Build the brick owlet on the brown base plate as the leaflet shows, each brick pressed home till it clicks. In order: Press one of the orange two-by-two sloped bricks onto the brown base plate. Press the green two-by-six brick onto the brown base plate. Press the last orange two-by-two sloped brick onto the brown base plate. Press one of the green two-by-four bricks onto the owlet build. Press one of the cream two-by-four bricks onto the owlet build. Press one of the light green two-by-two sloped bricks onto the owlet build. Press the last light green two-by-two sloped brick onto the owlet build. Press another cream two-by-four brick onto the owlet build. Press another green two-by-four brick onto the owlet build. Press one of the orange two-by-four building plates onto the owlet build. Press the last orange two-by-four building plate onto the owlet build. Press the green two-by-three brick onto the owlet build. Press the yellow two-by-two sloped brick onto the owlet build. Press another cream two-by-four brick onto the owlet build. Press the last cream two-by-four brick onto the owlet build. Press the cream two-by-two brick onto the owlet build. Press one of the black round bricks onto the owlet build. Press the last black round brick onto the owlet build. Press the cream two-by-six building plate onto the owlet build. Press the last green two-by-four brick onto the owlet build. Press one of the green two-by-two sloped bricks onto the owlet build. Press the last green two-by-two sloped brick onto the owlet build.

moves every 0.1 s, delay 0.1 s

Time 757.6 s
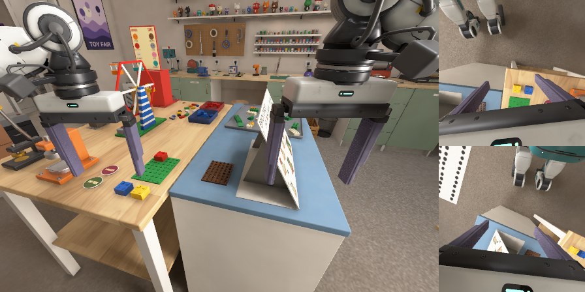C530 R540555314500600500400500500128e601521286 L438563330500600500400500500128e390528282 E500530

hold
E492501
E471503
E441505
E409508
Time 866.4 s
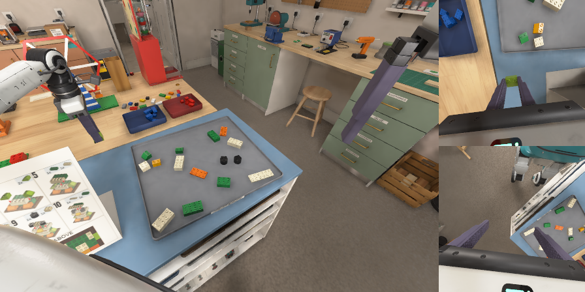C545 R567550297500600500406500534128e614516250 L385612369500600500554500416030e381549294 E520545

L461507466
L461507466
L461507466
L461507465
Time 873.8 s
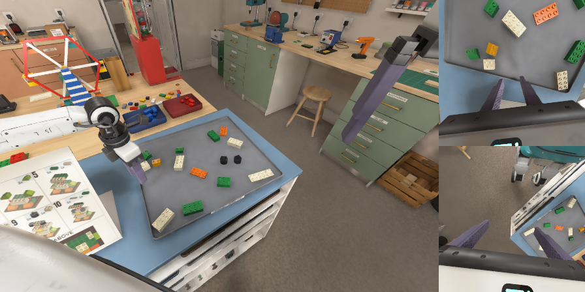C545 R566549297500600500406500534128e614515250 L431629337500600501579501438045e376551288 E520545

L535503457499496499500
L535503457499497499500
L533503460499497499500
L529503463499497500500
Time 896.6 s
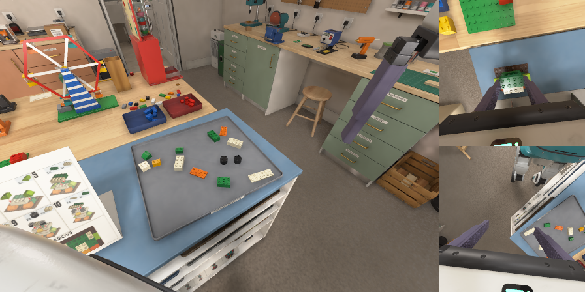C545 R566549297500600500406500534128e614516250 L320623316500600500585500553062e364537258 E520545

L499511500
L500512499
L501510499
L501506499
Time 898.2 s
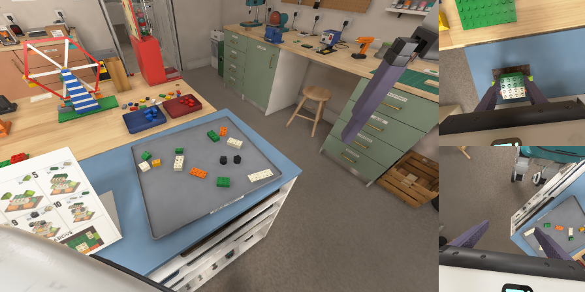C545 R566550298500600500406500534128e613516250 L320631316500600501584500554062e364538261 E520545

L500500500500500500512
hold
hold
L500498500
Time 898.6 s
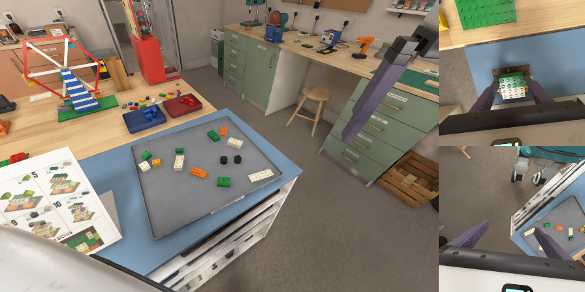C545 R566549297500600500406500534128e614515250 L320630316500600501584500554076e365537260 E520545

L500493500
L501486500499500500500
L506476503499501500500e499499490
L514470506500503499500
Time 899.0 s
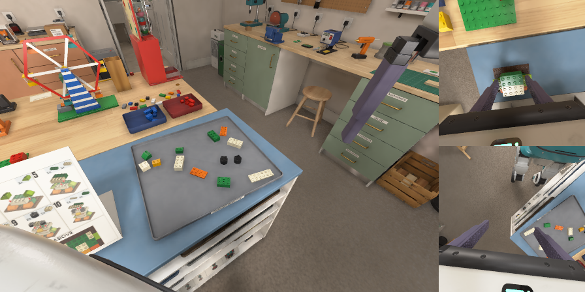C545 R566549297500600500406500534128e614516250 L321626316500600500584500554074e364537259 E520545

L528479513500505500500
L543493519500508500503
L551501523500509500500
L551504523499509499500
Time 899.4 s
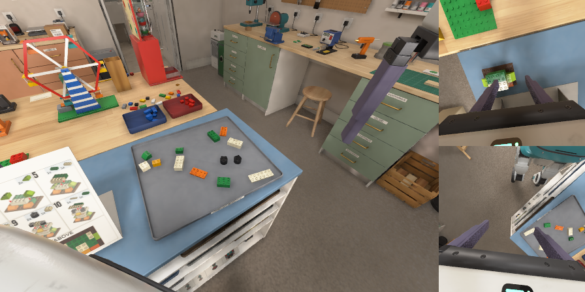C545 R566550297500600500406500534128e614516250 L335619323499600500589500545074e364535254 E520545

L551505524500509499500
L551505523500509499500
L551504523500510499500
L550505523500510500500
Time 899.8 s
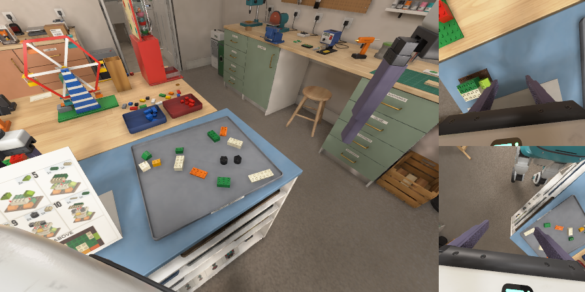C545 R566550297500600500406500534128e614516250 L358621333500600500595500532077e364535259 E520545

L550505523500509500500
L551505523500509499500
L550504523500509499500
L551504523500509500500
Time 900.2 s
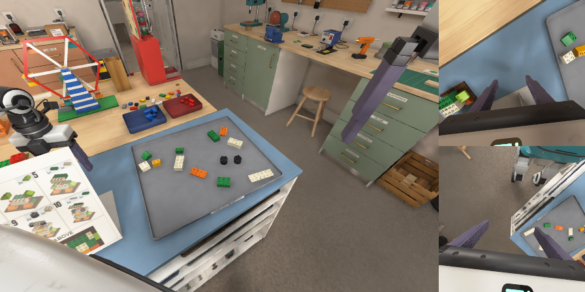C545 R566550297500600500406500534128e614516250 L377623342500600500598500520077e367537270 E520545

L552505519500509500500
L553505513500510499500
L554504508501509499500
L555504504501509500500e514504525
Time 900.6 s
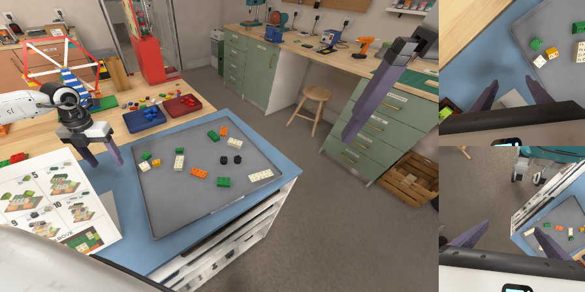C545 R566550297500600500406500534128e614516250 L400625350500600499600500506077e372541283 E520545

L555504502500509500500e517503527
L556504503500509499500e519504527
L555505502500509499500
L555505502500510500500
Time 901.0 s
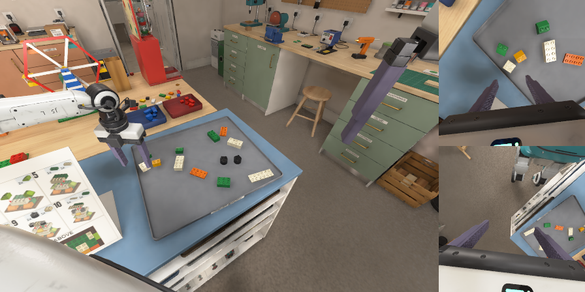C545 R567550297500600500406500534128e614516250 L428627352500600500600500490077e379543294 E520545

L555505502500510500500
L555504502500509499500
L555504502500509499500
L555504502500509500500e536504525
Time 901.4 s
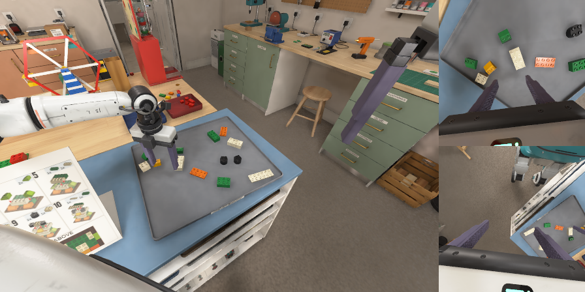C545 R566550297500600500406500534128e614516250 L452629353500600500597500476077e392547307 E520545

L553505502501508500500e538504523
L548505502501508499500e535505518
L536507501500506499500e527505512
L524508501500504500500
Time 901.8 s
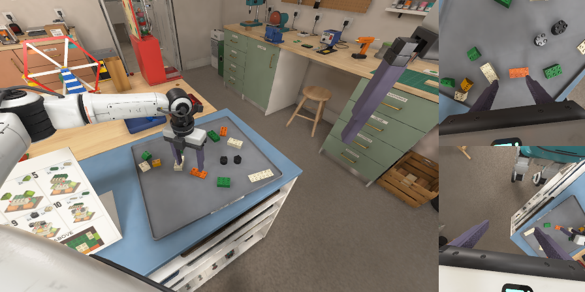C545 R566550297500600500406500534128e614516250 L474631353500600500593500464077e408549317 E520545

L513506500
L504503500
hold
L499501500
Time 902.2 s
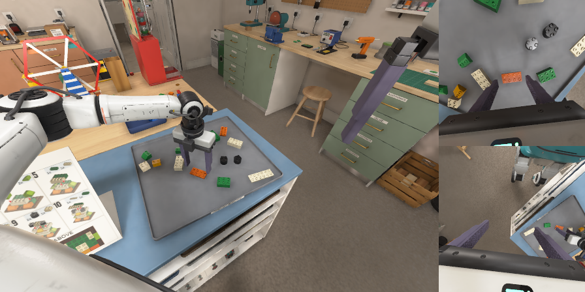C545 R566550297500600500406500534128e614516250 L479633353499600500592500462077e415550319 E520545

hold
L500500500
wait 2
L500506500500501500500
L500513500
